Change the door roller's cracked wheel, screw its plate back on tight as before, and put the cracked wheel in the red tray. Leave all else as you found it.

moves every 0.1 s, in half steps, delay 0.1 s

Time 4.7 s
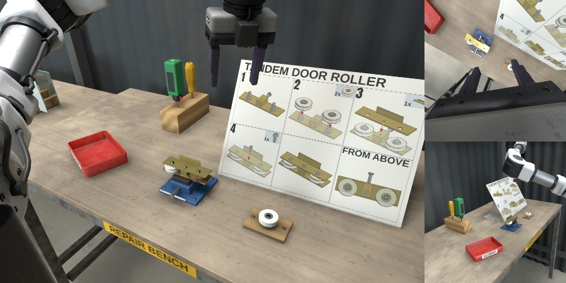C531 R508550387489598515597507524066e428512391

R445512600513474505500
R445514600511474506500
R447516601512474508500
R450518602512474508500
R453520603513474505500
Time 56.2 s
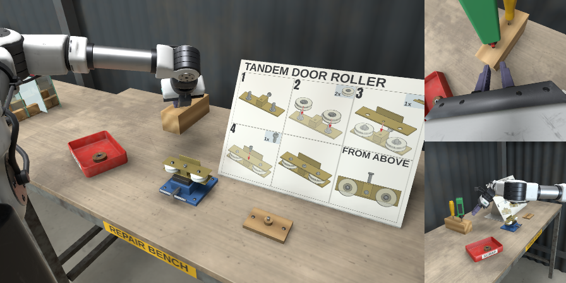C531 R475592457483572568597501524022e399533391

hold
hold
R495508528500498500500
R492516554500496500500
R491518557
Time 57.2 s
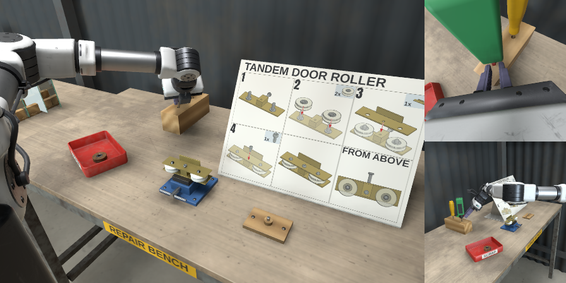C531 R473595469481571568596500527017e402536392

hold
R500500500500500500497
hold
R500500500500500500497
hold
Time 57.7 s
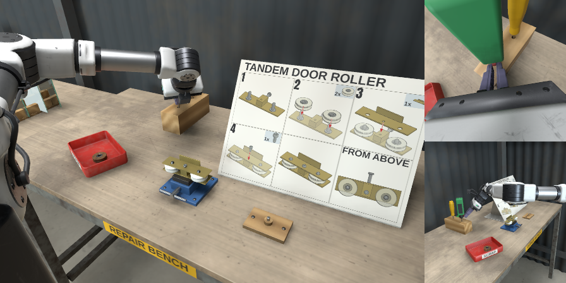C531 R473595469481571568596501527007e402536392

hold
R503502497e498510501
R503502492
R505502487
R508502483
R507502486
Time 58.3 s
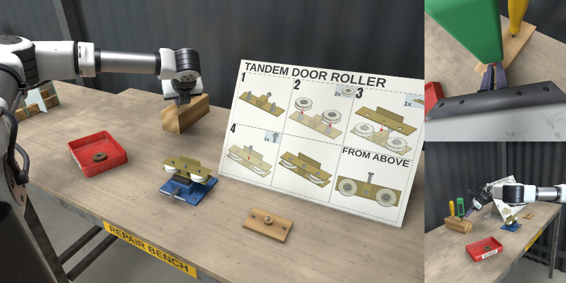C531 R473595468481571568596501527007e402537392

R504500494500502500515
hold
hold
R502500499499500498500
hold
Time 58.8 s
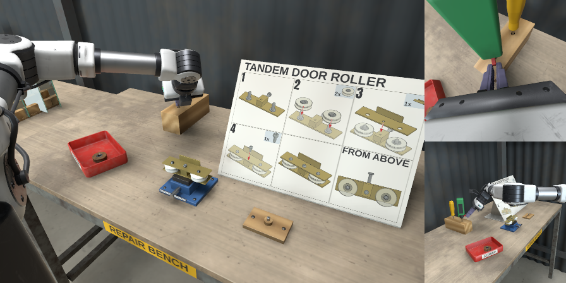C531 R474595466481570568596501526012e402537392

hold
hold
hold
hold
R504486485493500499540
R507466472485500496540
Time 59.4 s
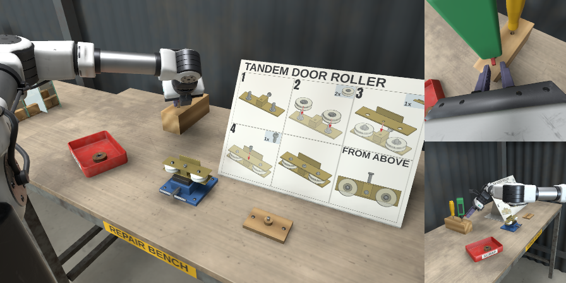C531 R474595466481571568596500526022e402537392

R508438474477500493540
R503420483474500492540
R502422490475500494529
R501438493480500494500
R503464497
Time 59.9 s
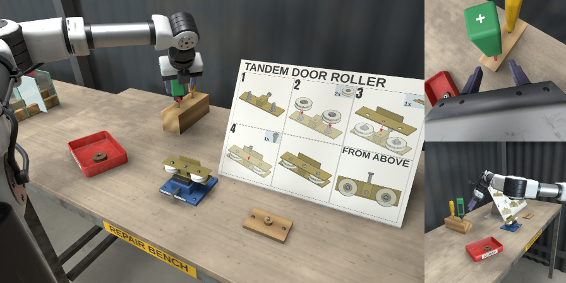C531 R475578461485584552596500526062e401528391

hold
hold
R500502500500500500500
hold
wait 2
R489502534
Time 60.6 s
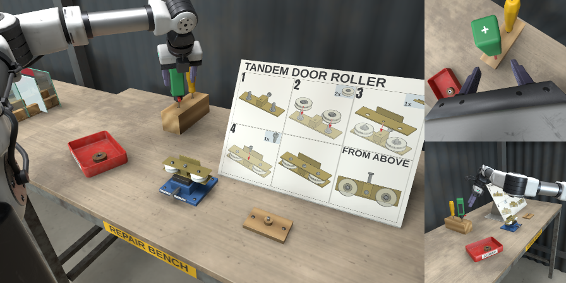C531 R475575460486586550596500526066e401527390

R480504566
R477506579
R481506568500500500460
R488502545500500500460
R495500522502500499460
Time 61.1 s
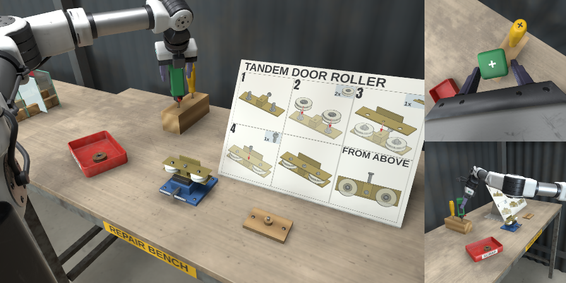C531 R471577474486586549596500527066e405529392

R497500508502500499460
R499500503500500500460
R500500500500500500490
R500500500501500502490
R500500500500500500490
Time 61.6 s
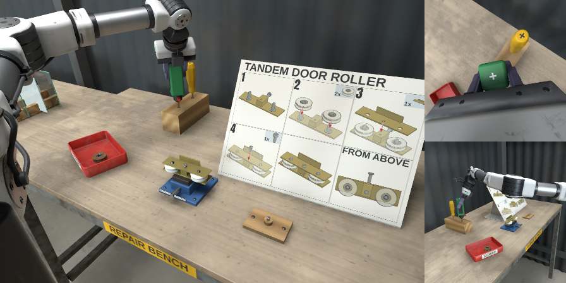C531 R470577477486586549596500527042e406529393

R498500501500500500500
hold
R500500500
hold
hold
R500468500e501492497
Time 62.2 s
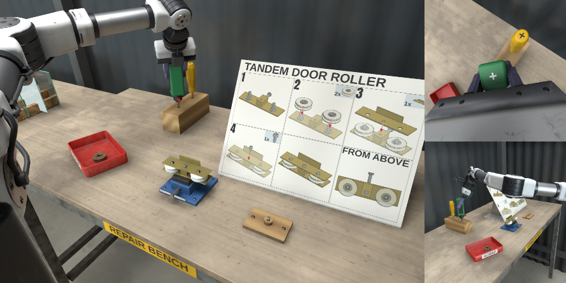C531 R470577477486586549596500527042e406529393

R500434500
R502408499
R502406495
R505418478
R509436456
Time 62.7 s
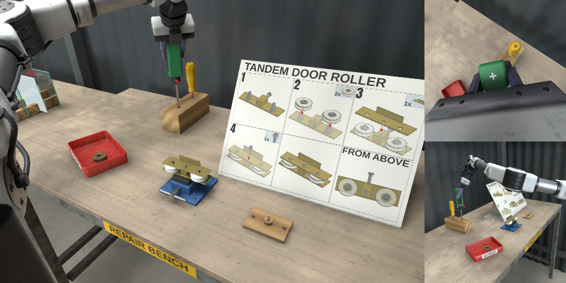C531 R470559477486586549596500527042e408523392

R510458427
R513478404
R513494390497502499500e460488481
R514498388e466492483
R515500390e473490484
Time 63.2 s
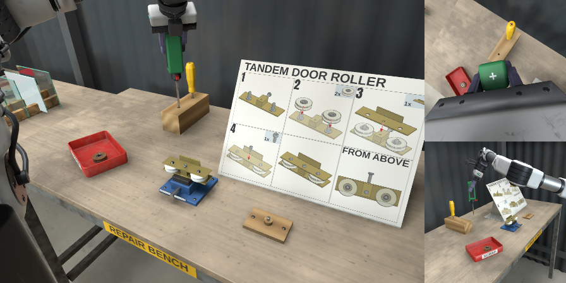C531 R473551455487586549597500526042e401515387

R517500389e480486485
R516500387
R514500388498500501500
R514500388
R516500387
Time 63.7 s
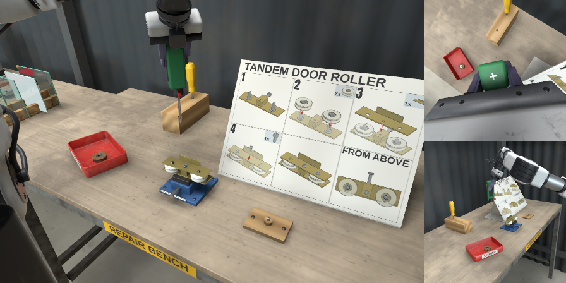C531 R477551426487586549597500525042e396512383

R516502387
R514504392497500499500e512490501
R513516408
R509526430
R505524458
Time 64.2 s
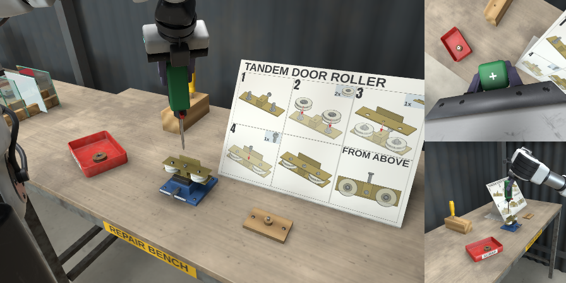C531 R481554398488586549597499525042e398508382

R503514483
hold
hold
hold
hold
hold
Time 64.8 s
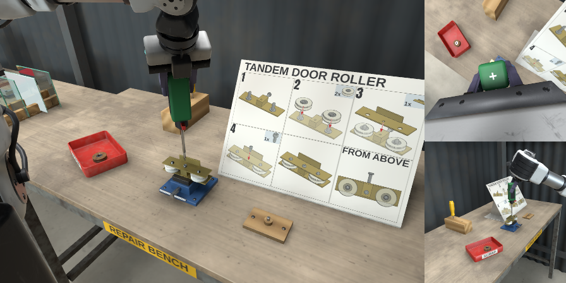C531 R481556396488587548597500525042e399508382

R498508501
R498516501
R498518501
R500516500
R500514500
R500514500
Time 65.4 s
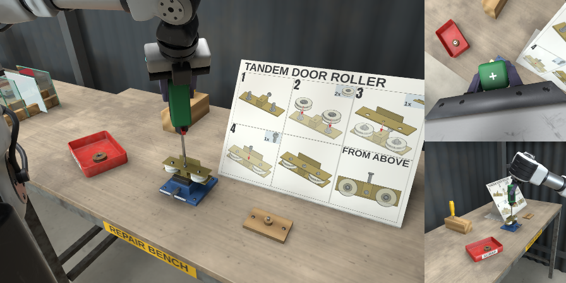C531 R481560396488587548597500525042e399510383

hold
hold
R499514503
hold
hold
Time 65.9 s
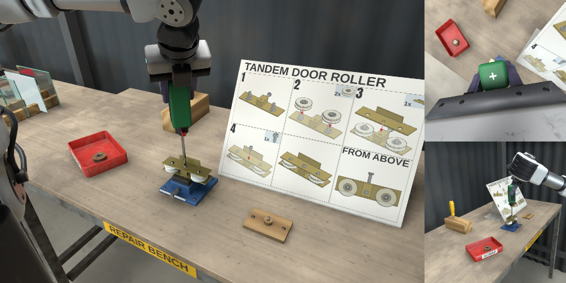C531 R481560396488587548597500525042e399510383

hold
hold
hold
hold
hold
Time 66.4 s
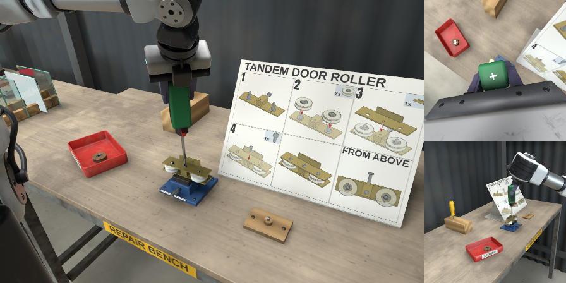C531 R481560396488587548597500525042e399510383

hold
hold
hold
R501512502
hold
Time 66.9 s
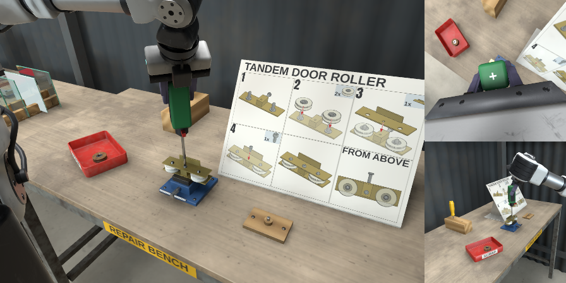C531 R481561396488587548597500525042e399510383

R499512503
R499512503
hold
hold
R501512502
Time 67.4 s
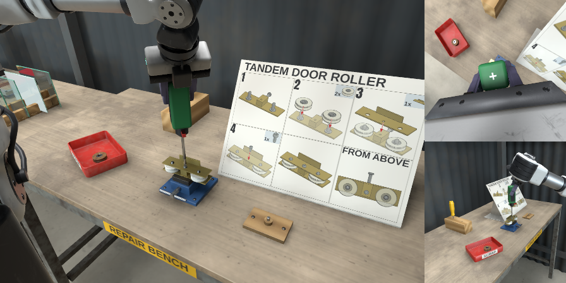C531 R481561396488587548597500525042e399510383

hold
R499514503
R499512503500502500500
hold
hold
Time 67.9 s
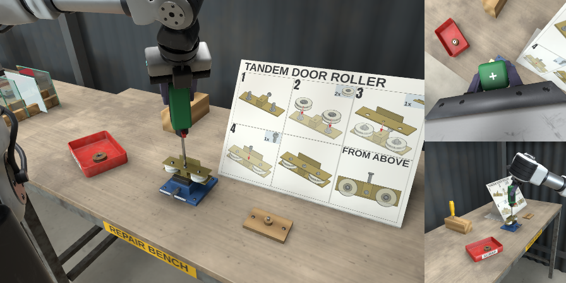C531 R481561396488587548597500525042e399510383

hold
hold
hold
hold
hold
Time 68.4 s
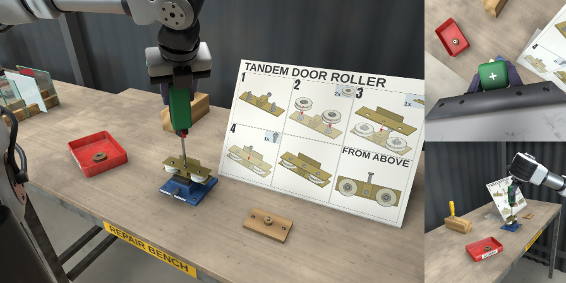C531 R481561396487587548596500527042e399510383

hold
hold
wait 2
R501506502
R501500502500502500500
R498496501500496500500
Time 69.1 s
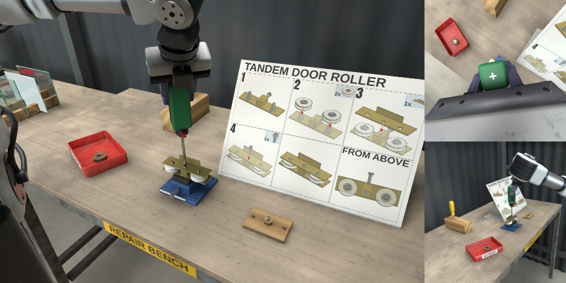C531 R481561396487587548596500526042e399510383

R498490501502490499500
R500474500503490501500
R499458503
R497452521500496500500
R492454545500492500500
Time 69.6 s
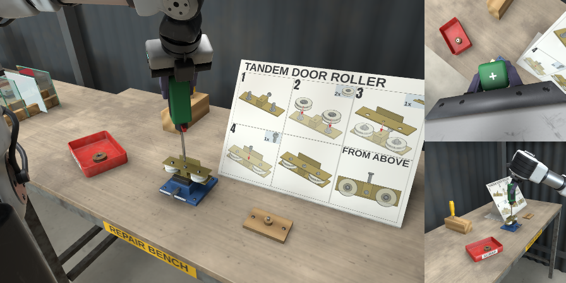C531 R481557396484586548595500532042e400507382

R489470576500488500500
R485490597500488500500
R484500609500490500500e495520509
R483502611502490499500e501522513
R482502609502490499500
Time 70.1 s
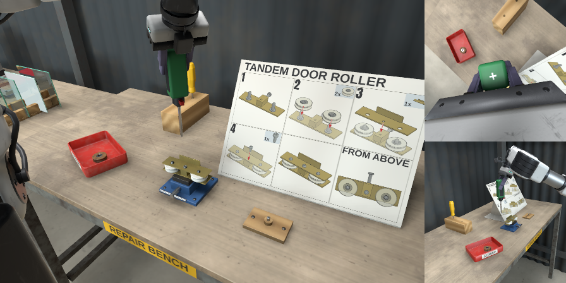C531 R477551419480587545591500541042e400509383

R484502609502490499500
R484502609502490499500
R485500610502490499500
R485500610502490499500
R484500609502490499500
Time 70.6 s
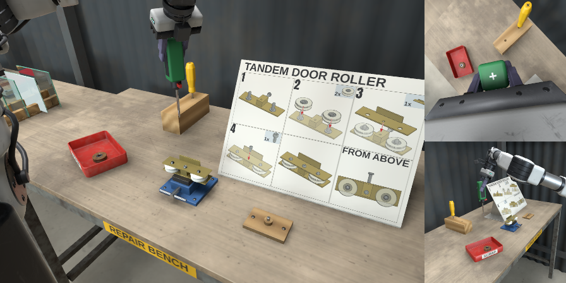C531 R473552445476587543587500549042e404512386

R484502609502490499500
R487504605502492499500
R489512591502492499500
R491518570503494501500
R496518539503496501500
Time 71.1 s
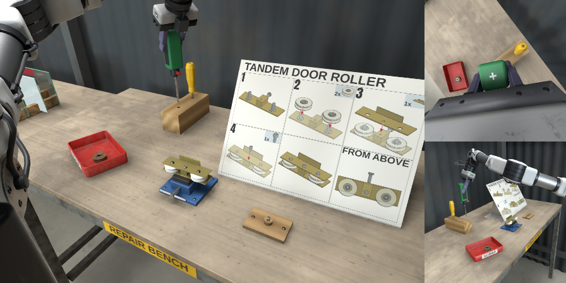C531 R469554474472587541582500557042e418517392

R500512513
hold
hold
hold
hold
hold
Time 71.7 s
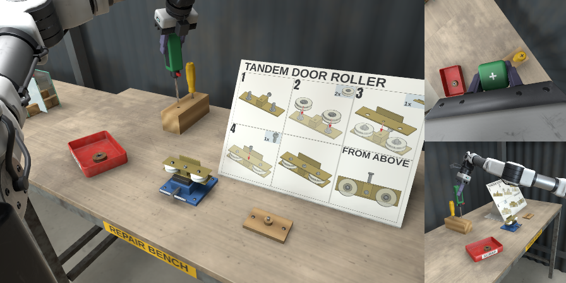C531 R469557477471587541582500558042e418518392

hold
R501496497
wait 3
R500508500
R498518501
R498522501
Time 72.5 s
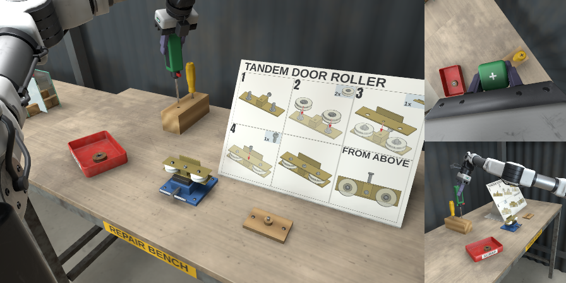C531 R469558477471587541582500558042e418518392

R498520501
R500518500
R499522498
R499532498
R500546500e494528507
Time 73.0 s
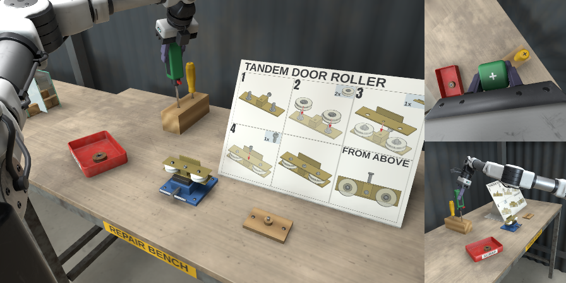C531 R469564477471586541582500558042e417521393

R500552500
R500552500
R499534498
R499520498
hold
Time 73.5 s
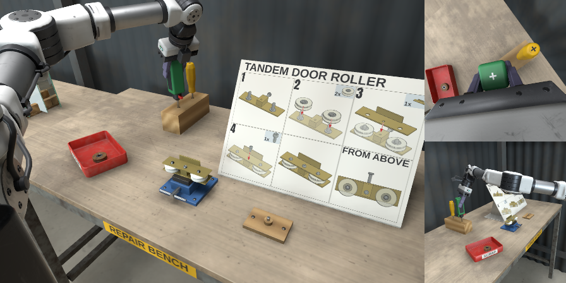C531 R469576477472587541582499558042e415527394

hold
hold
R500498500500498500524
hold
R502500499500500500500
hold
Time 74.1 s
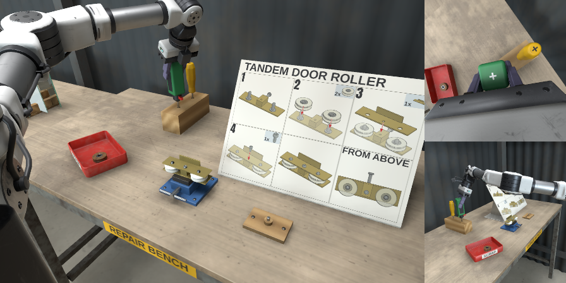C531 R469577477471587541581499558042e415528395

R500498500
hold
R503500497
R515500480
R526500461
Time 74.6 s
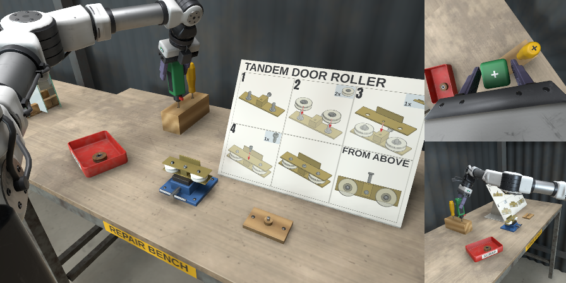C531 R469576476471587541581499558066e415527395

R534500449
R534504449501500502460
R528516461505500506460
R521532473511500510460
R512552483520500515500
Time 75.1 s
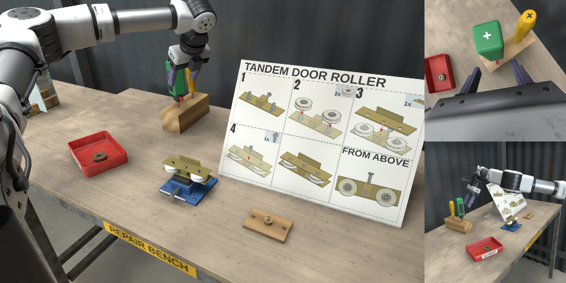C531 R477578465469584544582500558066e415526394

R505564491524500518460
R498562501521500517460
R494550507517500512470
R495530504510500507500
hold
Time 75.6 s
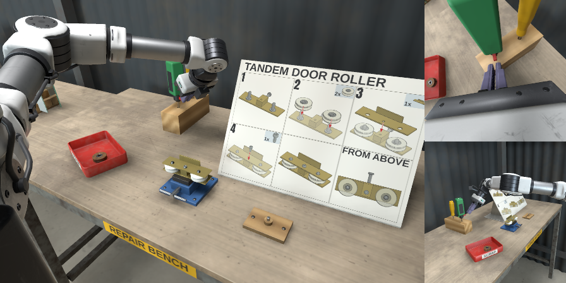C531 R477592464459571557582500558000e419530396

hold
hold
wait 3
R498498505
R498498510500502500500
R493498514e494508501
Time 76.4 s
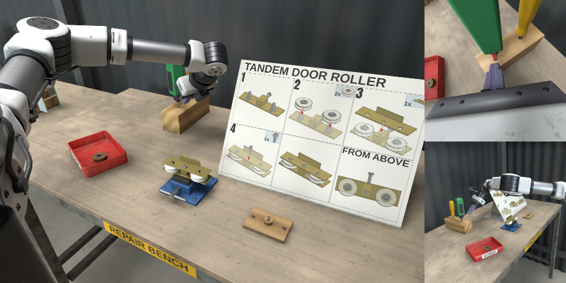C531 R477593465459571558582500558000e419531396

R489500514
R486502517
R488502517
R492502510
R496502506
